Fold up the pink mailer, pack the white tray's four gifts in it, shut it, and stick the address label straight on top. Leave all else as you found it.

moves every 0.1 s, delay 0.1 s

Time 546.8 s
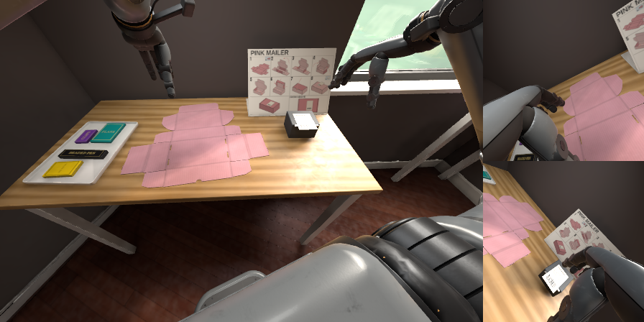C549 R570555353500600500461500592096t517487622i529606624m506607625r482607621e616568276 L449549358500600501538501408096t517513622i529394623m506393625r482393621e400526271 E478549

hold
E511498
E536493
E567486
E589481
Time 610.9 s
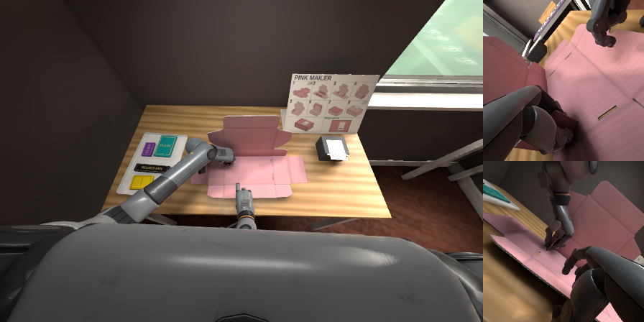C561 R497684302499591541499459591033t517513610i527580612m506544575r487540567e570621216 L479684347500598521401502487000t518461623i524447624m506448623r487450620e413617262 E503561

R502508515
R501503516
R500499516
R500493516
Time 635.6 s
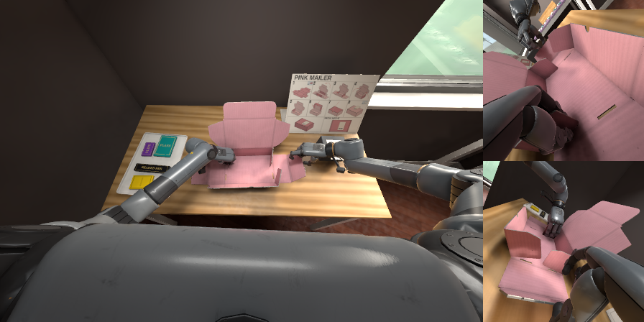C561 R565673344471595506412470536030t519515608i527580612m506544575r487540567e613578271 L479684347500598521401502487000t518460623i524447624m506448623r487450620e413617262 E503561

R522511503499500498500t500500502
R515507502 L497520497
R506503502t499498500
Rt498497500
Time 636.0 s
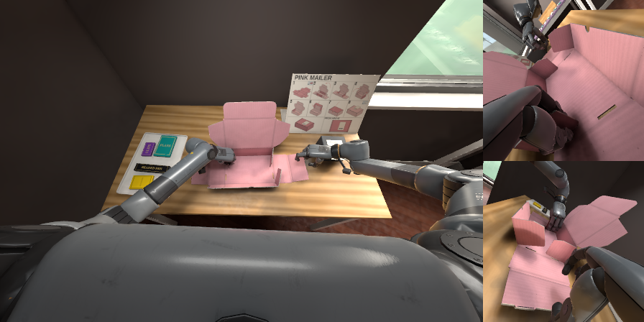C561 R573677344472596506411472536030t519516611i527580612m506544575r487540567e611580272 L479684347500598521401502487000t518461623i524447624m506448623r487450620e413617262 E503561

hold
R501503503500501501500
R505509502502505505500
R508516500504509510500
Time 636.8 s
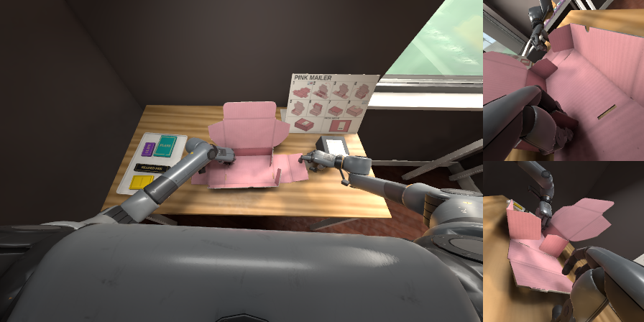C561 R577684343458589519424454547032t517513610i527580612m506544575r487540567e608590266 L479684347499598521401502487000t518461623i524447624m506448623r487450620e413617262 E503561

R486503503501501501500
R485502502501500501500
R485501501501500502500
R485500501501500502500
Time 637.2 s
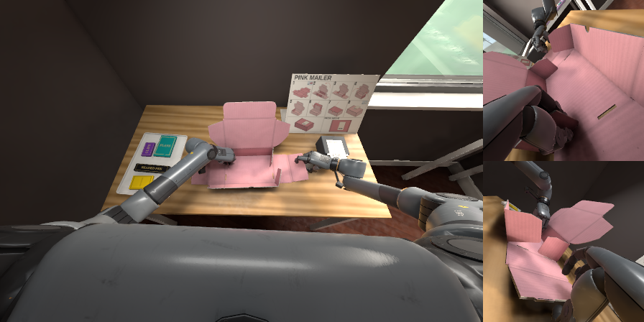C561 R571684343456587522426451546032t517513610i527580612m506544575r487540567e608593264 L479684347500598521401502487000t518461623i524447624m506448623r487450620e413617262 E503561

R486500502501500502500
R487498502501500502500e501499500
R486491501501500502500e506493498
R486483501
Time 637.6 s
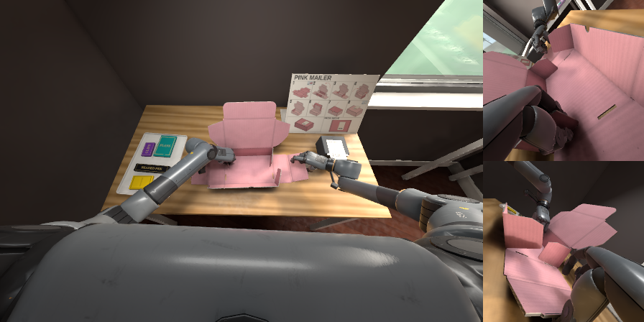C561 R566682343453585524428448545033t516512610i527580612m506544575r487540567e608593263 L479684347500598521401502487000t518461623i524447624m506448623r487450620e413617262 E503561

R486480501500500501500t502500500
R487480502500500502500
R488480502t502500499
R488480503
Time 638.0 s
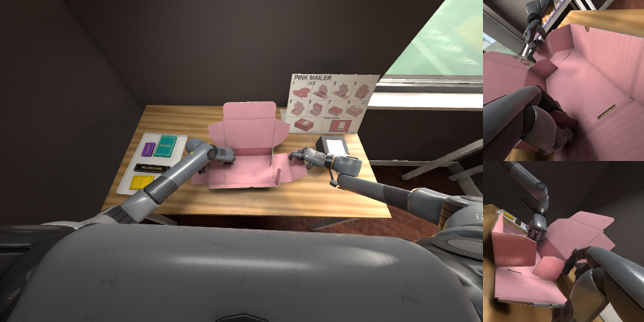C561 R561673342452584524429446545033t517512610i527580612m506544575r487540567e612588261 L479684347500598521401502487000t518461623i524447624m506448623r487450620e413617262 E503561

R486481503
R484482502t502501500
R482484502500500501500
R481486502
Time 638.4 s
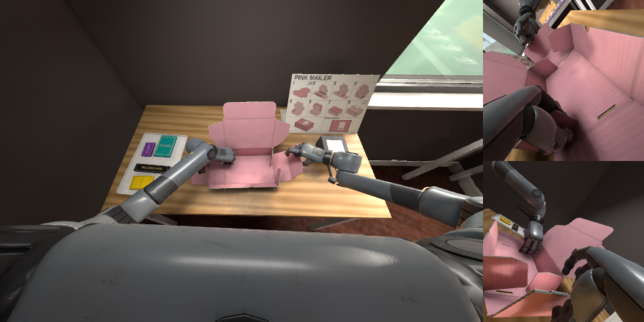C561 R554665342451584524429446545033t518512610i527580612m506544575r487540567e615583259 L479684347500598521401502487000t518461623i524447624m506448623r487450620e413617262 E503561

R480487502501500501500t501501500
R478489502501500502500
R476492502
R479495502500501502500
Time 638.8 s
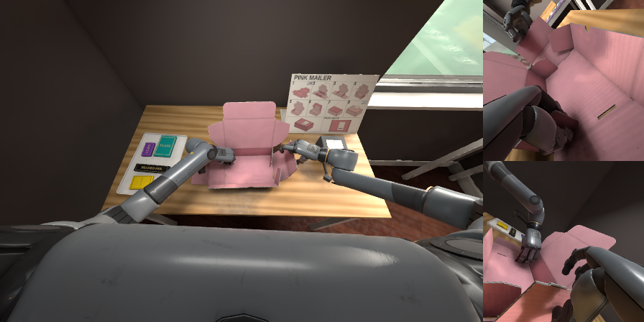C561 R546658342450583525429444544034t517512610i527580612m506545575r487540567e616581258 L479684347499598521401502487000t518461623i524447624m506448623r487450620e413617262 E503561

R502499503498501499500t502502500 L497520497
R528503505495500495500m500498500
R540500507494499491500
R537496506494497490500
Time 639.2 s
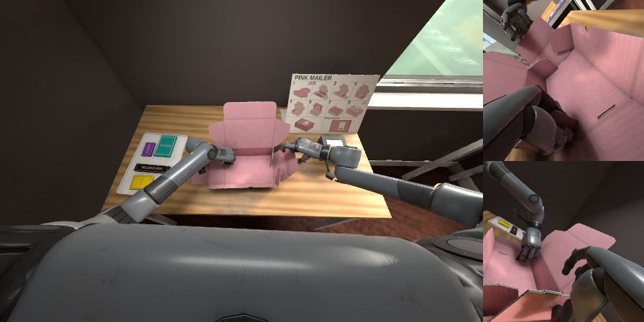C561 R551657342455587522426450546032t518513610i527580612m506544575r487540567e618578258 L480684347500598521401502487000t518461623i524447624m506448623r487450620e413617262 E503561

R525494504495492490500
R513493502497487491500t499500500m500501500
R505493502498484491500
R501493502498483492500t499499500
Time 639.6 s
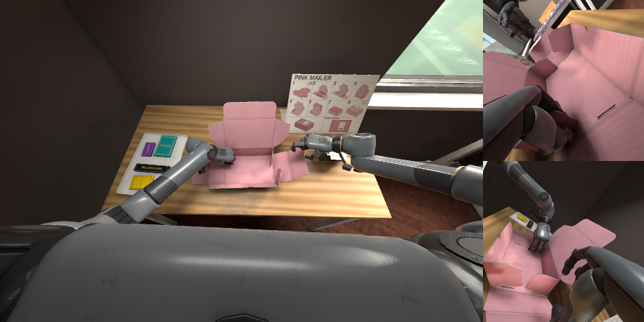C561 R561654342466593513414463537032t518513610i527580612m506544575r487540567e619567263 L479684347500598521401502487000t518461623i524447624m506448623r487450620e413617262 E503561

R500492502498482492500
R500492501499482493500
R499492501499482493500
R498493501498483493500
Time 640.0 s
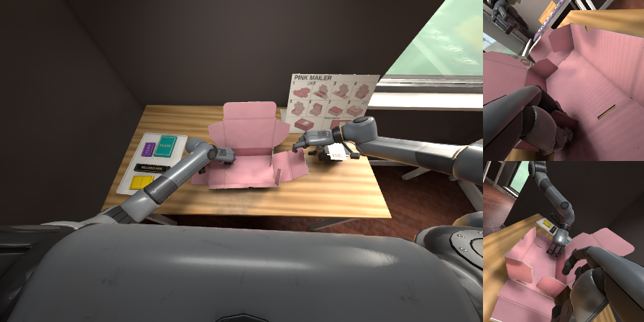C561 R561650341474597504404474513033t517512610i527580612m506544575r487540567e617562271 L479684347500598521401502487000t518461623i524447624m506448623r487450620e413617262 E503561

R499496503499489495500
hold
hold
Rt509502504i499494503m500496501r500497502
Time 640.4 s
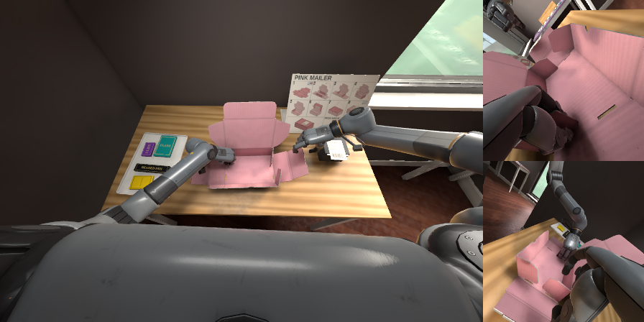C561 R561648341480598501402480500033t517512610i527580612m506544575r487540567e615560275 L480684347500598521401502487000t518461623i524447624m506448623r487450620e413617262 E503561

Rt513502504r500498503
Rt513501503i499490498m500496502r500498504
Rt513499501i499488496m500497503r500498504
Rt513498500i499489496m500498503r500498504
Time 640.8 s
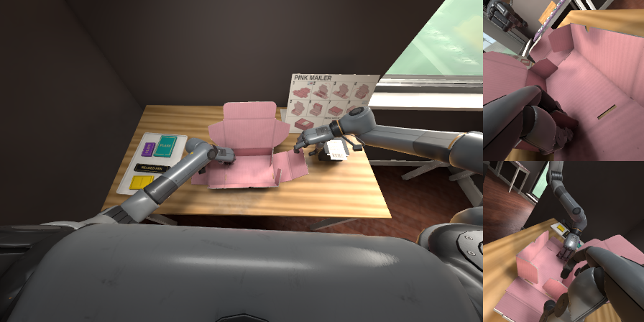C561 R561648341480598501402480500025t531514614i526570612m506540577r487538571e615560275 L479684347500598521401502487000t518461623i524447624m506448623r487450620e413617262 E503561

Rt513499500i499491498m500498504r500498504
Rt513499499i499491498m500499504r500498504
Rt513499498i499492497m500499504r500499504
Rt514498498i499492497m500499504r500499504
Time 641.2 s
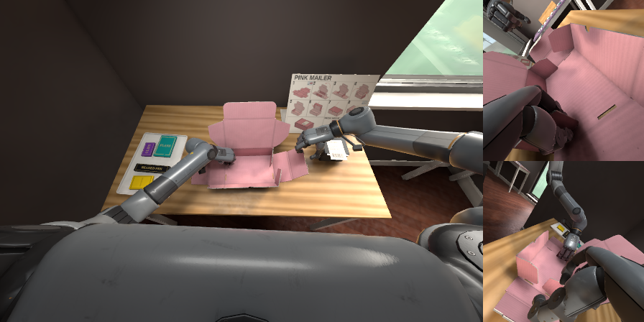C561 R561648341479598501402479500020t546512614i525559609m506537582r488535576e615560275 L479684347500598521401502487000t518461623i524447624m506448623r487450620e413617262 E503561

Rt514498497i499492497m500499504r500499504
Rt514499497i499492497m500499504r500499504
Rt511499497i499492497m500499504r500499504
R502504501499501500500t507498499i499492496m500499504r500499504
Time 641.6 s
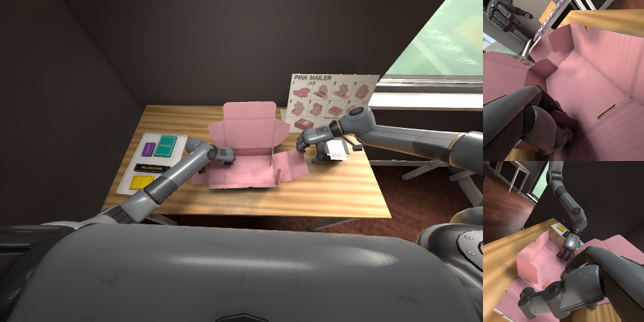C561 R561648341479598500402479500015t567510610i524547605m506536588r488533581e615560275 L479684347500598521401502487000t518461623i524447624m506448623r487450620e413617262 E503561

R514516495498508501500t504497500i499492495m500499504r500499504
R526530489497516503500t502497501i499492495m500499504r500499504
R533537486497520503500t502497501i500493495r500499504
R533539486497519503500t501497500i499494495m500500501r500500503
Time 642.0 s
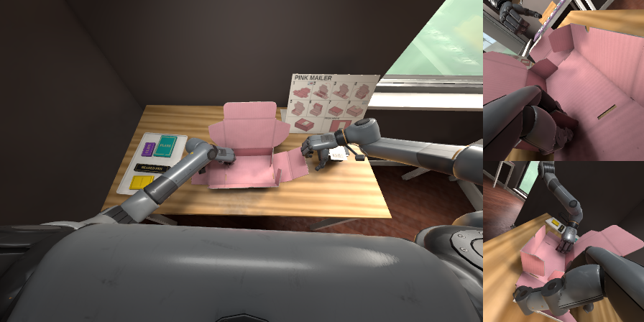C561 R566654338478597500403478512013t572507610i523538600m506535593r488532586e617562271 L480684346500598521401503487000t518461623i524447624m506448623r487450620e414617262 E503561

R526541489498515502500t501496500r500500502
R518544492499512501500e497523494
R507544497t501497500e492526501
R497542500500503500500t501498500
